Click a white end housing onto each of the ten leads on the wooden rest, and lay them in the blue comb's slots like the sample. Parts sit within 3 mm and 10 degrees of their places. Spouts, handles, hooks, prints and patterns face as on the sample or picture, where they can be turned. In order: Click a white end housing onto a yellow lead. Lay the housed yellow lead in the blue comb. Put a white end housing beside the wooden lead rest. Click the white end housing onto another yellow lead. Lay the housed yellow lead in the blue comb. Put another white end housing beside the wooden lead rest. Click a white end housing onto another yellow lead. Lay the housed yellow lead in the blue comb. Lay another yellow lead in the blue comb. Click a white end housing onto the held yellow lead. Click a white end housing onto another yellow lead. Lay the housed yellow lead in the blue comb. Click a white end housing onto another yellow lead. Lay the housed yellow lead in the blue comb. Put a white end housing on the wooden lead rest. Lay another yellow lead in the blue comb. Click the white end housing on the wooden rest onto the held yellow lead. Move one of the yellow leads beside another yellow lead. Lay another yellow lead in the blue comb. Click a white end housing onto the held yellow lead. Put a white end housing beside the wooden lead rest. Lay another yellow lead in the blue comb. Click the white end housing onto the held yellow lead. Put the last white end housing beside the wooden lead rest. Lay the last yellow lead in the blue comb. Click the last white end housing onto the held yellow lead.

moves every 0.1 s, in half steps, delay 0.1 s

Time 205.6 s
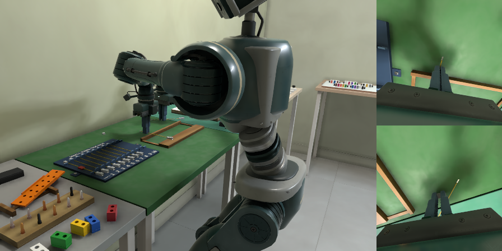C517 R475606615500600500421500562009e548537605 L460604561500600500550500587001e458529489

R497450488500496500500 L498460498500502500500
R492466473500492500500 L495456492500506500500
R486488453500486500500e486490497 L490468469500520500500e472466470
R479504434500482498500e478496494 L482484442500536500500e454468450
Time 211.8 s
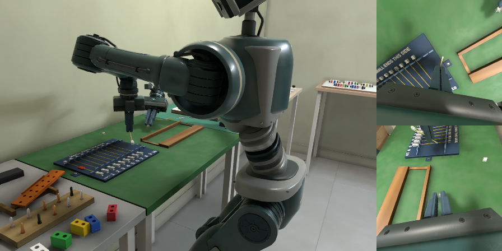C517 R462599574483569430403500524009e545550601 L448593531500600500596500526001e438518460

R486478443500464500500
R480496418500448500500e414494465
R479500406500442500500
R485500413500452500500
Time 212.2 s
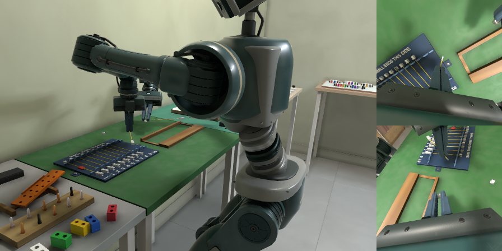C517 R459594561503569428400500495009e529549594 L448593531500600500596500526001e438518460

R491500429500466500500
R500500450500482500500
R505500464
R505500482
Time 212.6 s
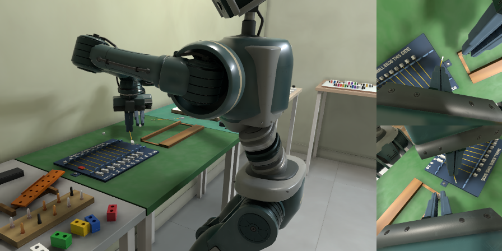C517 R457594547519570431403500474009e522549590 L448593531500600500596500526001e438518460

R502500494
hold
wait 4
L504500500
L510500501500502500500
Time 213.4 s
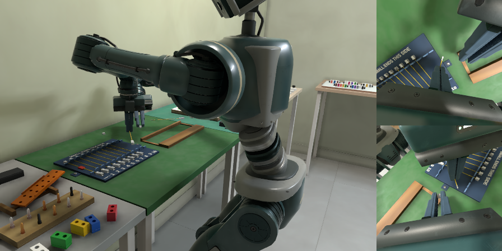C517 R458594545519569430403500474009e522549590 L448593531500600500596500526001e438518460

L526502506500504500500
L537502509500504500500
L543502511500504500500e511492519
L541500511500504500500
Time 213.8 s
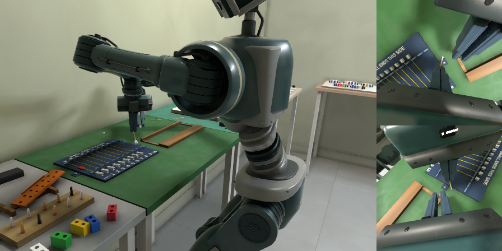C517 R458594545519569430403500474009e522549590 L455594533500600500597500524001e440518463

L527500508
L516500505
hold
hold
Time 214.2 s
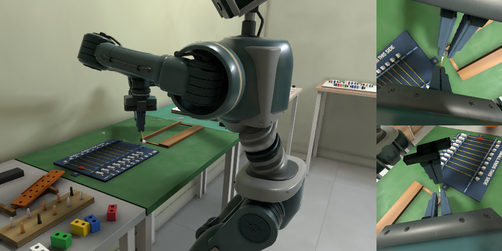C517 R458594545519569430403500474009e522549590 L459594534500600500597500523001e441517465

hold
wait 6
L500500504
L500500506
L499500508
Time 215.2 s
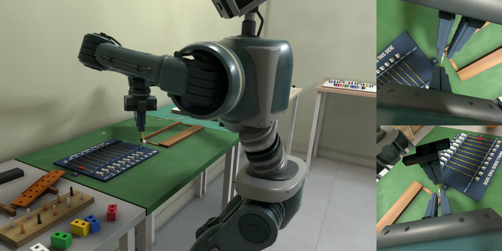C517 R458594545519569430403500474009e522549590 L459594535500600500597500523001e441517466

L499500508
L500500506
hold
hold
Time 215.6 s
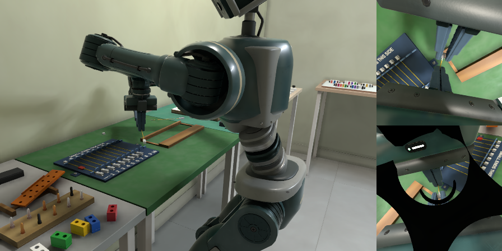C517 R458594545519569430403500474009e522549590 L459594536500600500597500523001e442518467

L498500502
L498500504
R500500498 L497500510
R502500494498498500500 L497500514502502500500
R503500492 L497498514
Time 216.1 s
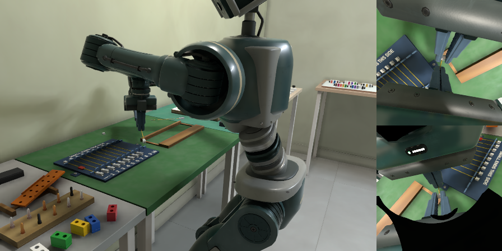C517 R458594545519570431403500474009e522550590 L459594537500600500598500522001e442518468

R503500486496498500500 L495496514504500500500
L495496514506498502500
R506500480 L495496516
hold
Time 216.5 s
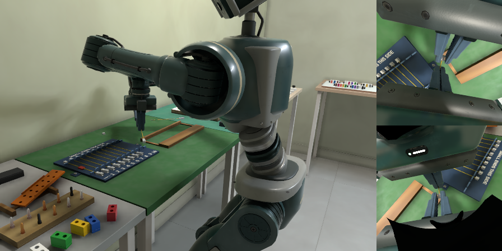C517 R458594546518570431403500474009e522549590 L459594538500600500597500523001e442518468

R505500482
R503500484 L497496510
R503500488 L498498506504500500500
R501500492498498500500 L498498502502500500500
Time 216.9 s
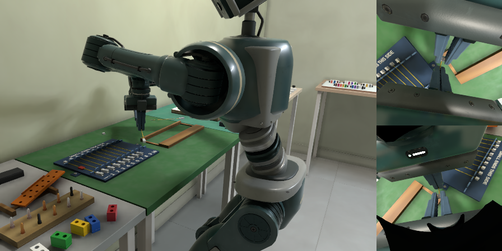C517 R458594545519569430403500474009e522550590 L459594538500600500597500522001e442519468

R500500498 L500500498
R500500502500500500500 L500500496500500500500
R500502504 L502500496
R498502506502500500500 L500500496
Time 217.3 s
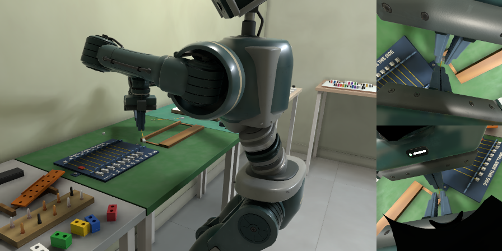C517 R458594545519569430403500474009e522550590 L459594537500600500597500522001e442519468

hold
hold
R500500506 L502500496
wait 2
R498500506502502500510
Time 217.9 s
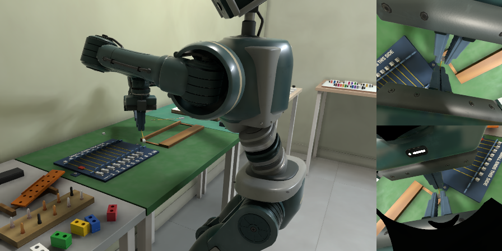C517 R458594545519569430404500473009e522550590 L459594537500600500597500523001e442519467

hold
hold
hold
hold
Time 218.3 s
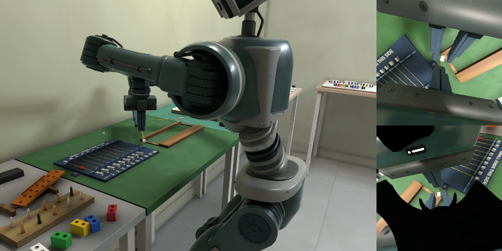C517 R457594546519570431403500474019e522549590 L459594537500600500597500522001e442518467

R500500504
R499500508
R497500516 L496500498500494500500
R494500524 L488502495500486500500
R492500527 L469506486500466500500
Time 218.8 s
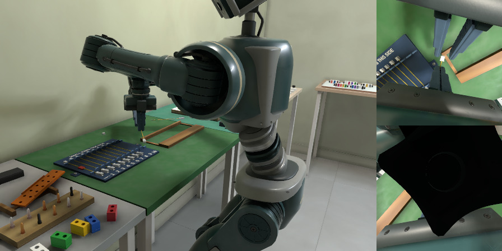C517 R457594549519570431403500474019e521549590 L458594536500600500596500527001e441519467

R492500525 L452508476500444500500e486494471
R495500518 L436510469500426500500e485490465
R497500510 L430510467500420502500
L438512469500426502500
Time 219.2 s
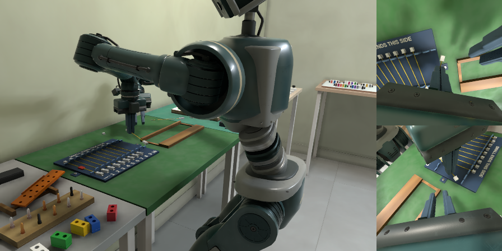C517 R456594553519570431403500474019e520548589 L444596530500600500568500574001e438518460

L452508476502442500500
L471506486500466500500
L487502493500486500500
hold
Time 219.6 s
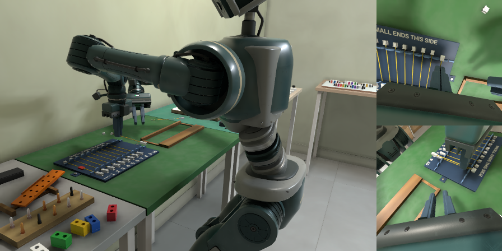C517 R456594553519570431403500474019e520548589 L439597527500600500550500587001e437518456

hold
hold
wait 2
R500500504500504500500 L500504500
R501500508500512500500 L500508500500498500500
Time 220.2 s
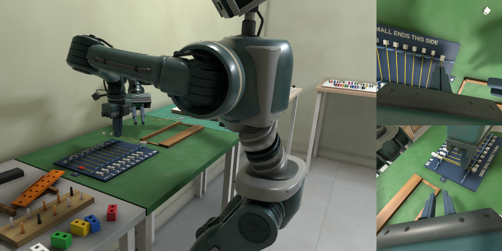C517 R455594554517570431403500476019e520548589 L439598527500600500550500587001e437518456

R504502522502528500500 L500520500
R509504537504546500500 L500528500
R512506551504562500500 L502534500
R512506557504570498500 L502532500
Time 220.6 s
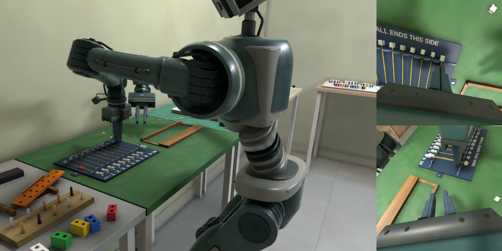C517 R457595560496572430400500505019e534549597 L439603527500600500549500587001e437522457

R512504559506574498500 L500524500
R512504557506574498500 L500514500500500500511
R512506557504576496500e592478525
R512506559502576496500e581472518 Le502494504
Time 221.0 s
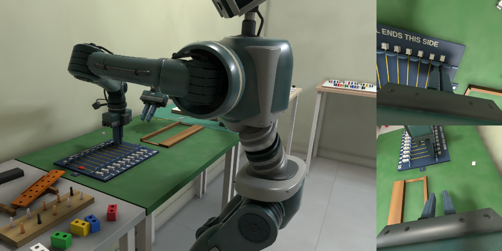C517 R460596573462575445418500557019e555546604 L438606527500600500549500587011e437524457

R510506559502574496500
R511506561502574496500
R512506559502576494500 L500498502
R512506559502576494494 L500492502
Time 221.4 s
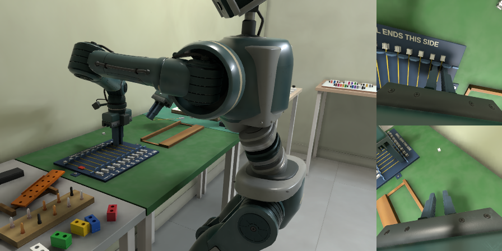C517 R462597585442577474459500591019e568541606 L438606527500600500549500587012e437523458

R510506559500576494500 L500472502
R511506561500578494500 L500456502
R511506561499578492500 L496458506500500502500
R511506563498578494500 L491474515502504504528
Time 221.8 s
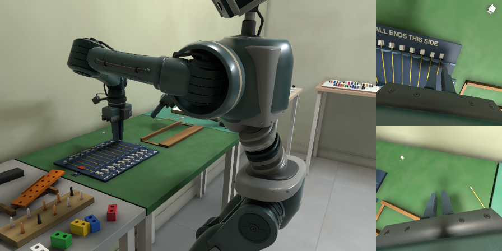C517 R465598599441580511519500598013e570540606 L438598528499600500549500587013e437519457

R511506563498576494500 L475490538505508510500
R512506559498576494500 L459500561511512517500
R512506559496576496500 L448506582514516521500e522512552
R512506559496574496500 L441508594516520523500e528518556
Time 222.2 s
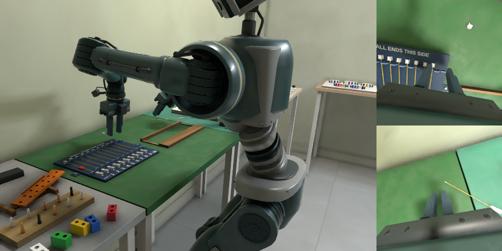C517 R467599610455582536563500578013e564543606 L431598539489599507556500583040e440521464

R512506559494574496500e450506496 L438508600518520525500e530528556
R510506555494572496500e448504494 L440508598520520524500e534534555
R509504545496560498500 L450506580519516519500
R508504533498544498500 L463504559513512515500
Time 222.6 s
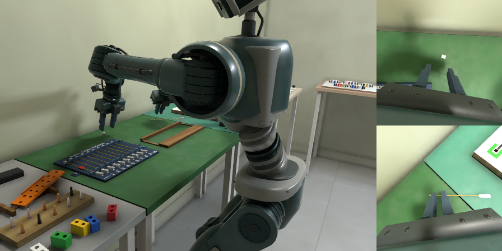C517 R469601622479585549592500538013e555545605 L419600558476595522567500575040e446527476

R505502518498524500500 L479500535507508511500
R501500508500510500500 L493500515504504504500
hold
L498502500502500500500
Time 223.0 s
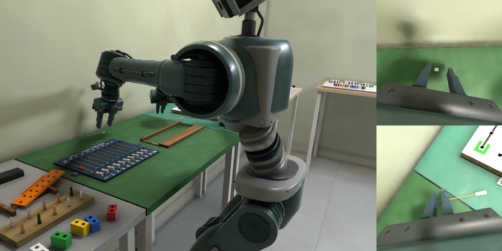C517 R470601624485585551596500527013e552545604 L416600562473593526569500572040e448529478

hold
L500500500
hold
hold
hold
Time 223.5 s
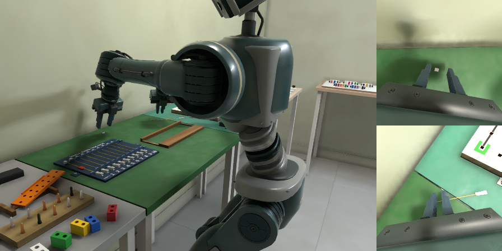C517 R470601624485585551596500528013e552545604 L416600562473593526569500572040e448529478

R500502500 L500502498500500500478
R500508500 L500506496500498500500
R500518500 L498516496
R498526500 L498526496
R498530502 L500528496
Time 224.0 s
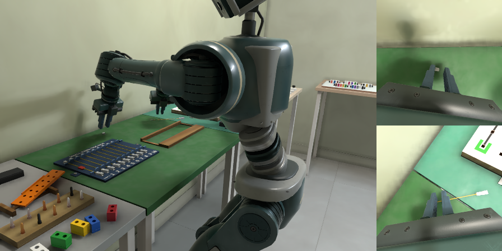C517 R470603624485585551596500528013e552547604 L416602562473593526568500573018e448531478

R500530502 L500526498
R500522500 L500518500
R502512496500496500500 L500512500500500500482
R507504490500488500500
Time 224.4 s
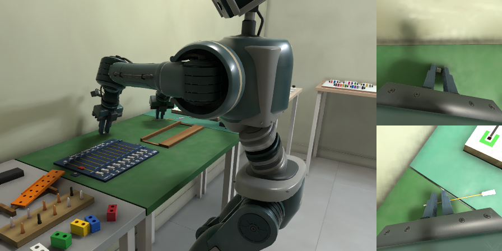C517 R470608624485585551596500528013e552548603 L416607561473593526568500573018e448533478

R512504481498478500500
R521504465498464500500
R526504454498450500500
R530504450500442498500
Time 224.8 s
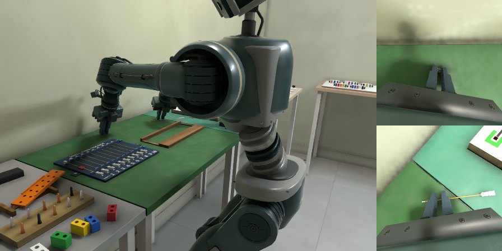C517 R473608619472584546586501551013e561547605 L416607561473593526568500573010e448534478

R530504448500442498500 L500496500
R528504452498448498500 L500486500
R525502458496456498500 L500474500
R518502473498470498500 L500460500
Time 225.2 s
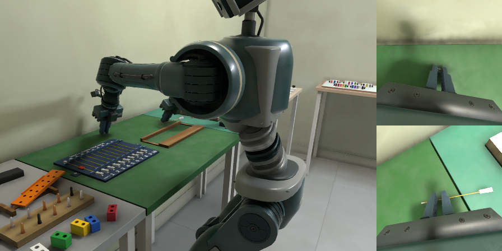C517 R478608610459584535564499577013e573544605 L416605561473593526568500573010e448532478

R509496487498484500500 L500452500
R502480494e508496499 L506458498500510500500e493468489
R500460498498500500500e504482502 L518474499500524500500
R502458502498506498500e498478504 L532490496500542500500
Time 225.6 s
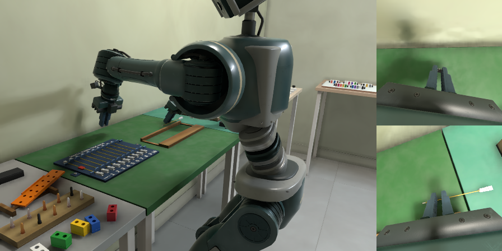C517 R479605607456585529556500583013e576541605 L418596561474593528574500567010e446526475

R504466504496514496500 L542502495498558500500
R506484506493532489500 L548506496498566498500
R507496511487552487527 L552506496500570498500
R511502513481566485500 L550508496500572498500e486514479
